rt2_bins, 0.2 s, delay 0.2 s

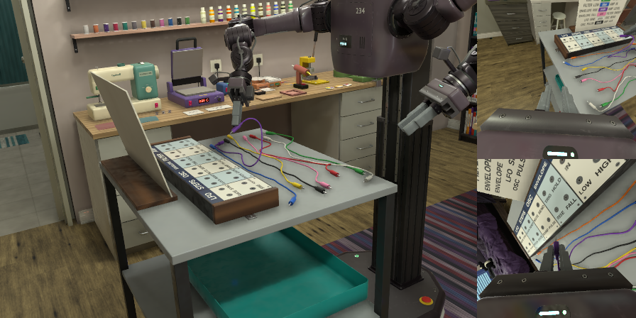R 557 -25 139, 39 43 -81, -52 -63 -58, 10. L 380 453 197, 68 -36 -63, -45 -89 3, 20. Base. Camera 1155 1142 491, -43 -84 -33, -88 47 -6

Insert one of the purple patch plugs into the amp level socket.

0 126 87 129 154 147 52 255 128 128 128 128 128 128 209 128 128 128
